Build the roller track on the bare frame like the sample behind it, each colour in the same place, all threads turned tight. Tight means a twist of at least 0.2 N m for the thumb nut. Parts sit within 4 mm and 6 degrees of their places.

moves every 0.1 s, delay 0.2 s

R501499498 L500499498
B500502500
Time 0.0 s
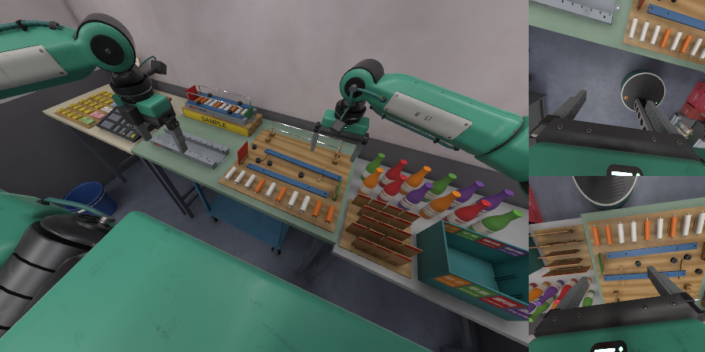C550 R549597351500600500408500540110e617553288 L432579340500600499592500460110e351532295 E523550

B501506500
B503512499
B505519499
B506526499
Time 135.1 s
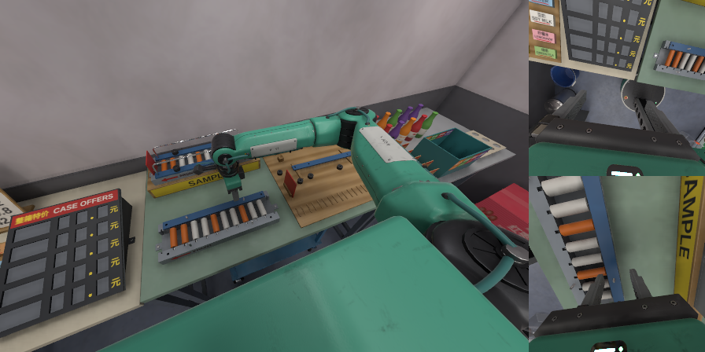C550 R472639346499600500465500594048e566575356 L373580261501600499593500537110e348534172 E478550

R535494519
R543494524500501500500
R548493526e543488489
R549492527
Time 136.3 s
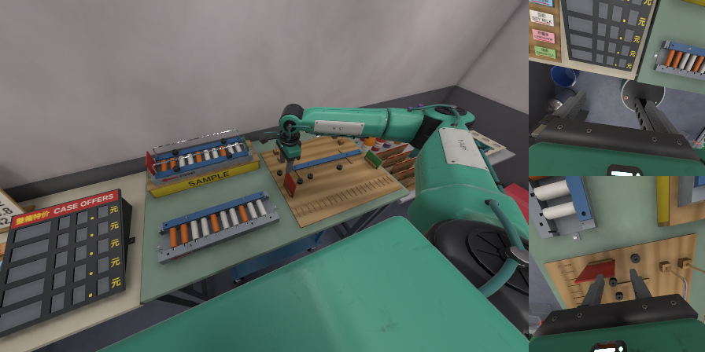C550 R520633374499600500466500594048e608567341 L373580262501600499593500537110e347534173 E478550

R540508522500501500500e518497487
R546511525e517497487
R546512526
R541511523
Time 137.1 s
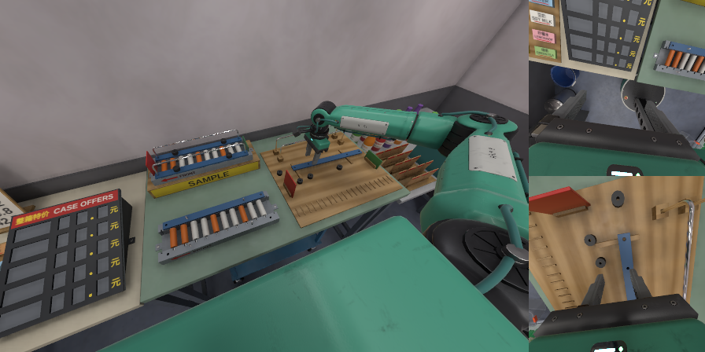C550 R551640392499600500467500594048e620567331 L373580262501600499593500537110e347534173 E478550

R538508521
R541509522
R538509521
R528507515
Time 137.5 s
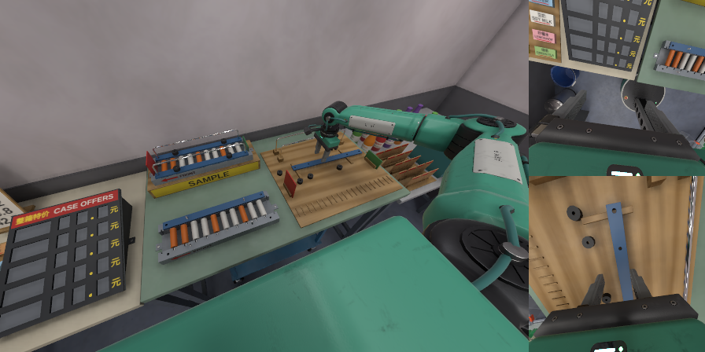C550 R565644400499600500468499595048e623568329 L373580262501600499593500537110e347534173 E478550

R517504509500501499500
R508501503
hold
hold
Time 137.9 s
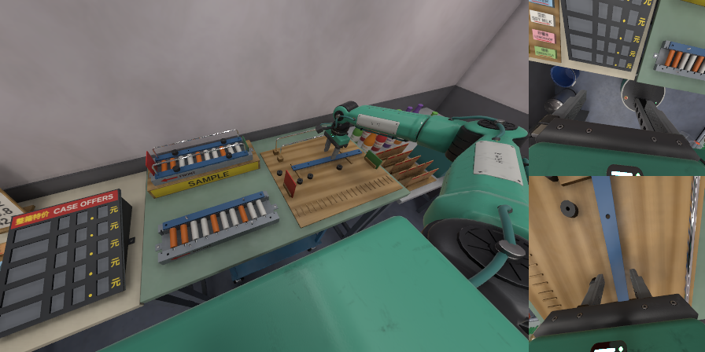C550 R575647406500600500468500595048e623568328 L373580262501600499593500537110e347534173 E478550

hold
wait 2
R499499499
hold
hold
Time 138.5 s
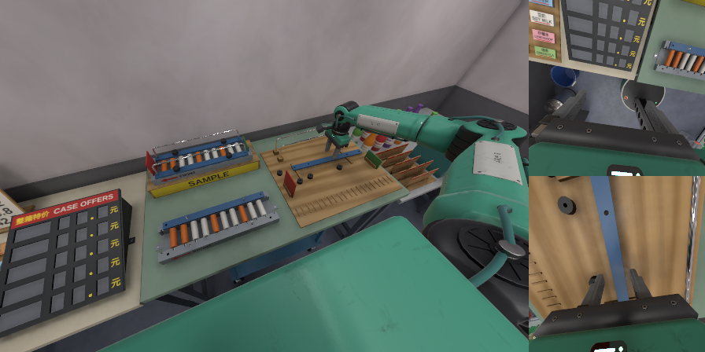C550 R575647406500600500468500595048e623568328 L373580262501600499593500537110e347534173 E478550

hold
R500503499
R500508500e496500504
R500514500
R499516500
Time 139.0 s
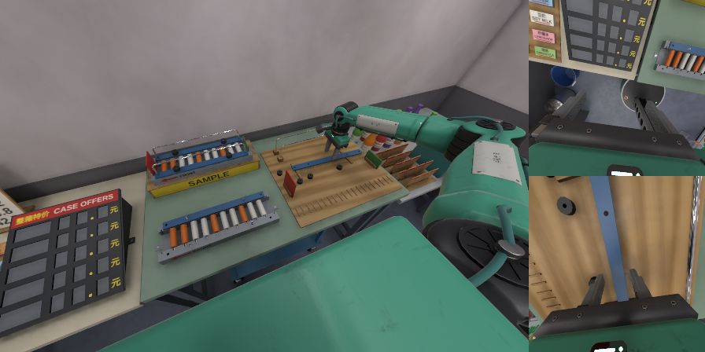C550 R575648406500600500468500595048e622569329 L373580262501600499593500537110e347534173 E478550

R500516499
R500512499
R500506499
hold
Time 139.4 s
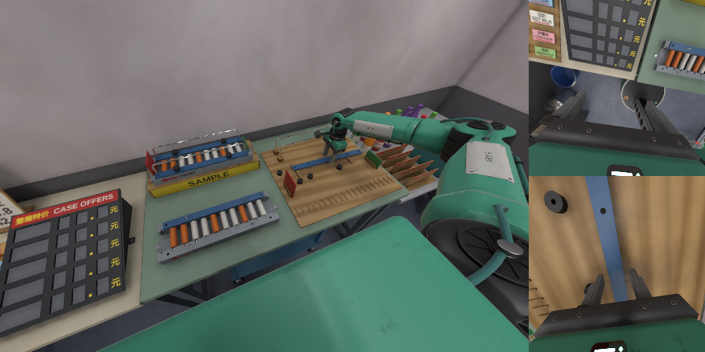C550 R575655406500600500468500595048e621570330 L373580262501600499593500537110e347534173 E478550

hold
R500499499500500500470
hold
hold
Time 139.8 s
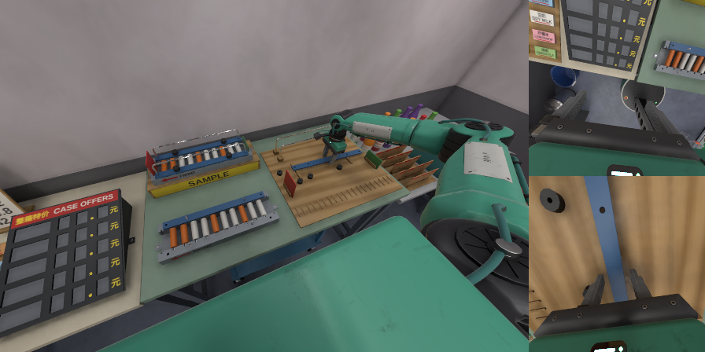C550 R575656406500600500468500595033e621571330 L373580262501600499593500537110e347534173 E478550

hold
R500498499
R500492499
R499485498
R492474492
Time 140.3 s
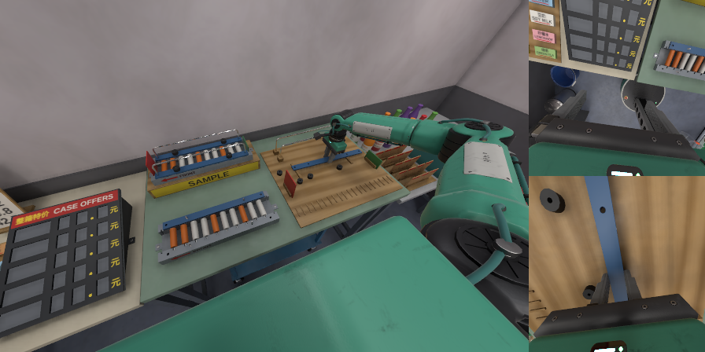C550 R575655406500600500468500595027e621570330 L373580262501600499593500537110e347534172 E478550

R484466484
R475462477500499500500
R469464472
R464468469
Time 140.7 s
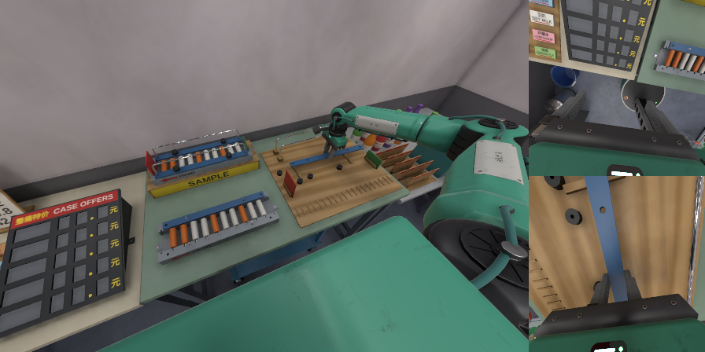C550 R569642400500600500468500595027e624567328 L373580261501600499593500537110e347534173 E478550

R461474467
R459482465e496495505
R457489464500499501500e491496509
R457496463
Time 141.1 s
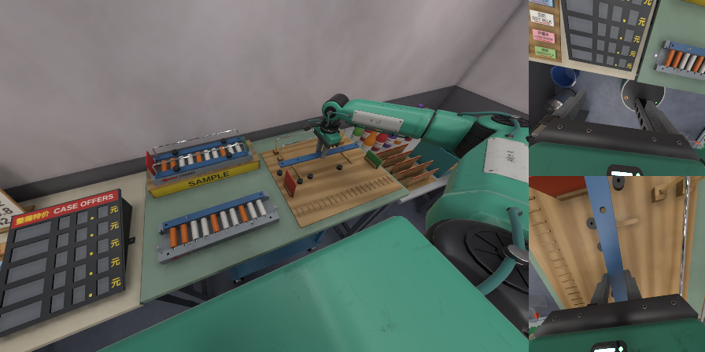C550 R553631387500600501468500595027e624564328 L373580262501600499593500537110e347534173 E478550

R457501463
R458504464
R461503466500499500500
R469502472
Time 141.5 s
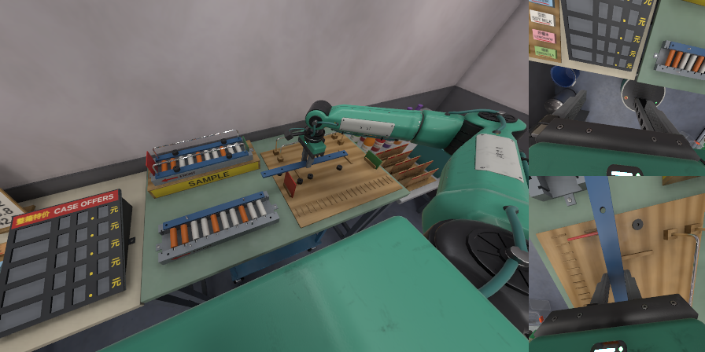C550 R535632372500600501467499594027e619566333 L373580262501600499593500537110e347534173 E478550

R475501478
R477500479e484501512
R474499477
R467498472
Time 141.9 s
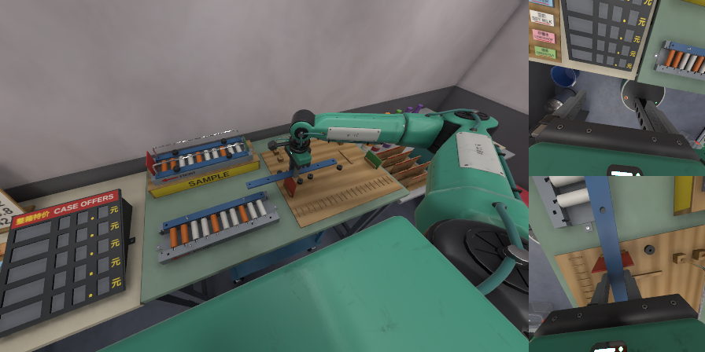C550 R522633362500600501466499594027e612567338 L373580262501600499593500537110e347534173 E478550

R461499466499499500500
R458499463
R457498463500499501500
R458498463e455505519
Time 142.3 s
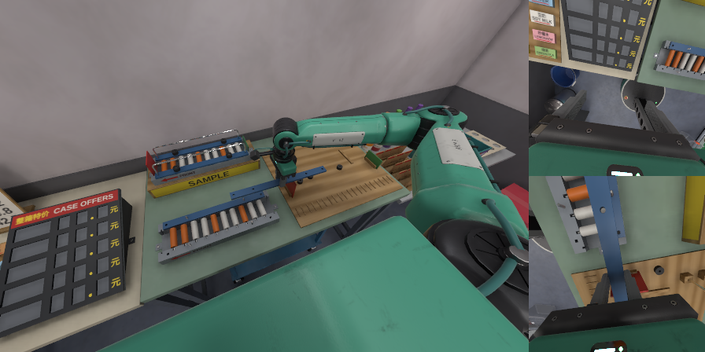C550 R507632349500600500466500594027e599569346 L373580262501600499593500537110e348534173 E478550

R458498463e451504518
R458499464500499500500e448507516
R458502463e445510513
R458505463e443512509
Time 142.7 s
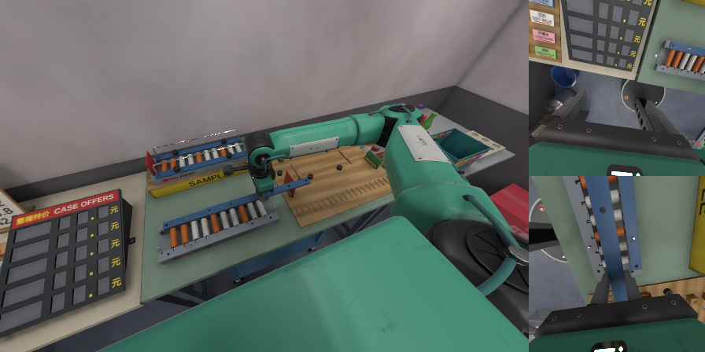C550 R488632334500600501465499594027e579572354 L373581262501600499593500537110e348534173 E478550

R459508464e442512505
R460510464e444512502
R462511466500499501500
R470514473
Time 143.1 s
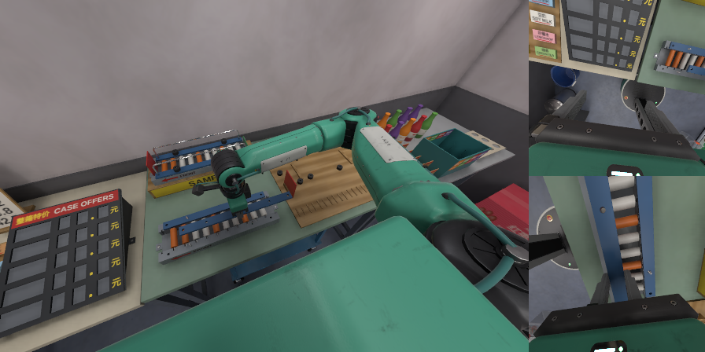C550 R471636319500600500464500593027e555577356 L373580262501600499593500537110e348534173 E478550

R479517481
R490517490
R497514497
R501508499
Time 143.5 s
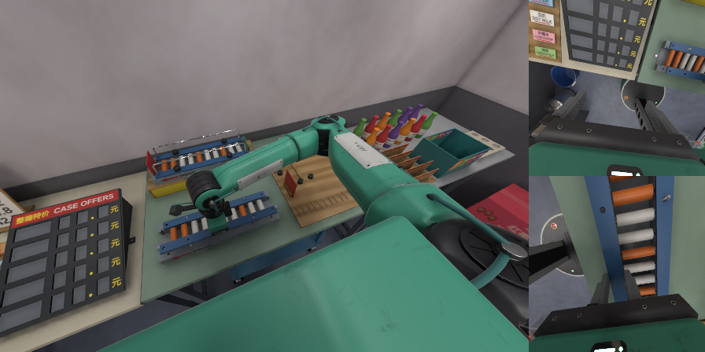C550 R461642310500600501464499593027e542582355 L374580262501600499593500537110e348534173 E478550

hold
hold
hold
hold
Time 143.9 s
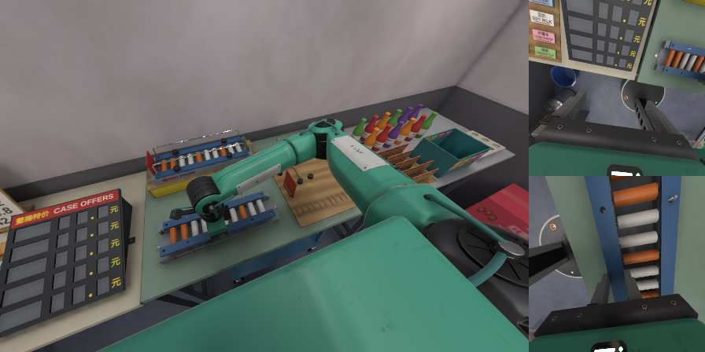C550 R460645310499600500464499593027e542584354 L373580262501600499593500537110e348534173 E478550

R502499500
R503499500
hold
hold
hold
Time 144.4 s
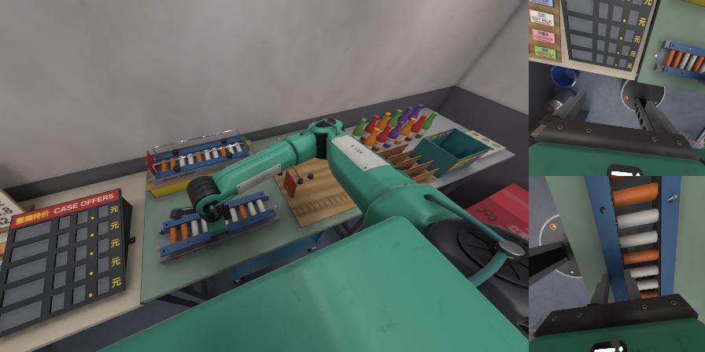C550 R461645310499600500464499593027e543584354 L373580262501600499593500537110e348534173 E478550

R500501499
R499503499
hold
hold
hold
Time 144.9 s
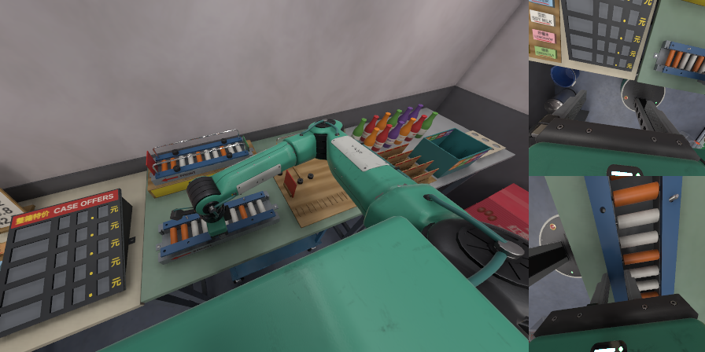C550 R460646310500600500464499593027e542584354 L373580262501600499593500537110e348534173 E478550

R502501499
R501503499
R501503500
R501503500
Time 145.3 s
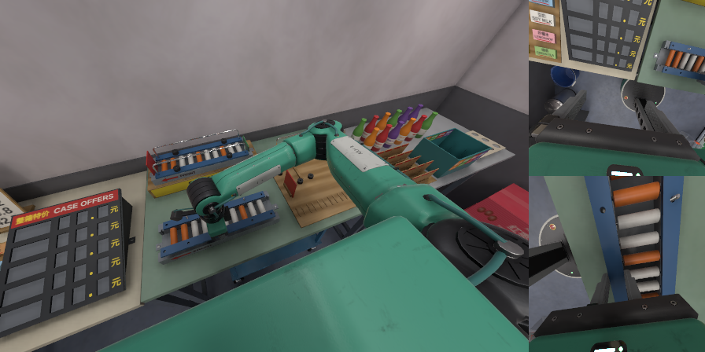C550 R460647310499600500464499593027e542585354 L373580262501600499593500537110e348534173 E478550

hold
hold
hold
R501502499
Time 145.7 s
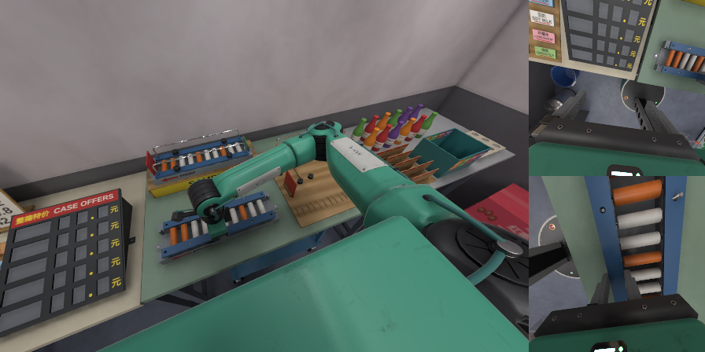C550 R460648310499600500464499593027e542585354 L373580262501600499593500537110e348534173 E478550

R501506499
R502508500
R502508500
hold
R501501499
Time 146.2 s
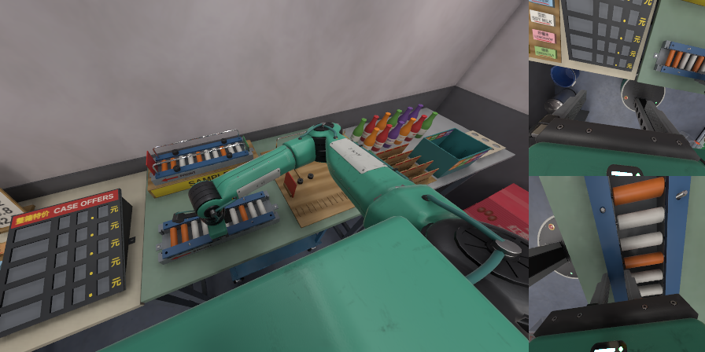C550 R460650310500600500464499593027e542587353 L373580262501600499593500537110e348534173 E478550

hold
hold
R501500499500500500510
R501500499500500500508
hold
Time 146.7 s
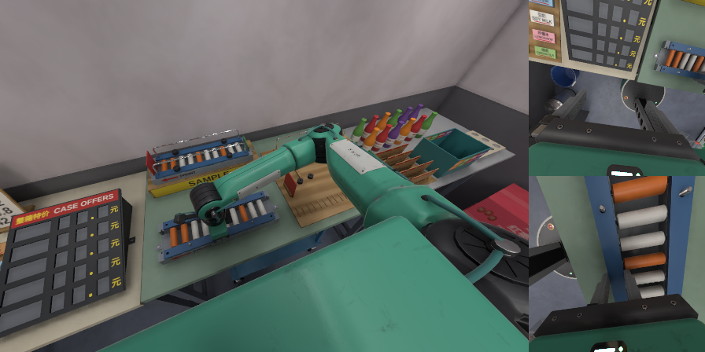C550 R460651310500600500464500593027e542587353 L373580262501600499593500537110e348534173 E478550

hold
R501496500
R501490500
R503482502500502500500
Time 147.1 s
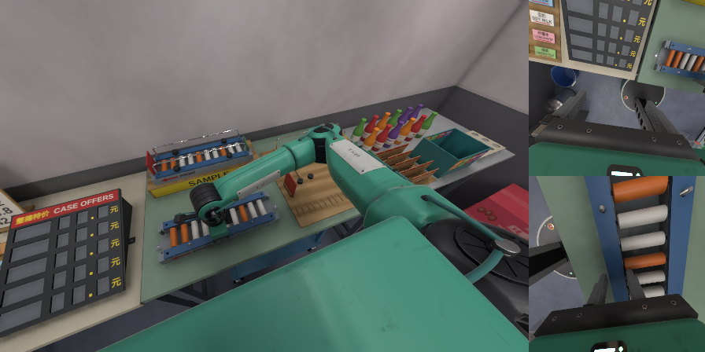C550 R460651310500600500464500593035e542587353 L373580262501600499593500537110e348534173 E478550

R508473505500505500500
R515473511500510500495
R522479516500515500500
R526486520500518500500
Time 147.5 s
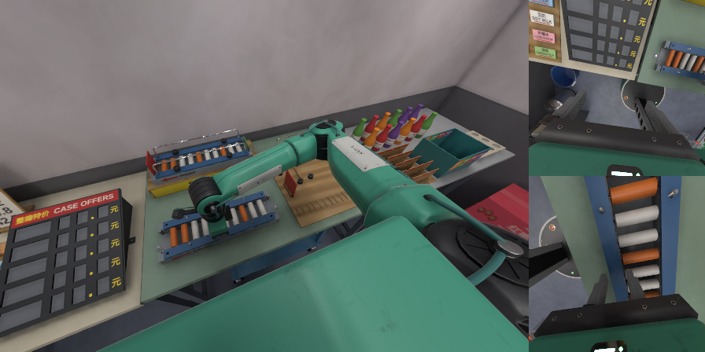C550 R462643312500600500468500595033e546582355 L374580262501600499593499537110e348534173 E478550

R527489521500519500500
R527490521500519500496
R527491521500519500500
R527491521500519500500
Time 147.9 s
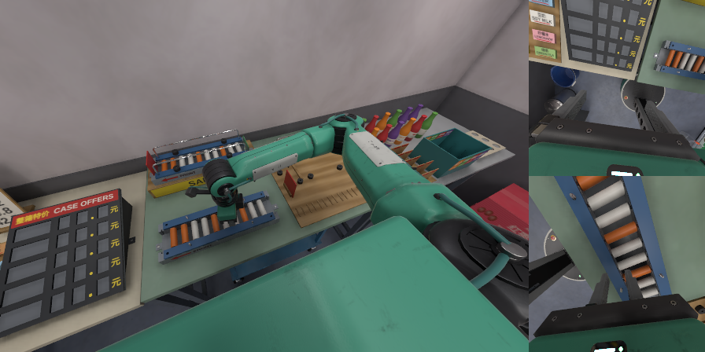C550 R472637320499600500494500600026e560580356 L373580262501600499593500537110e348534173 E478550

R527492521500519500500
R527493520501519500500
R527493521501519500500
R527494521500519500500e531491493
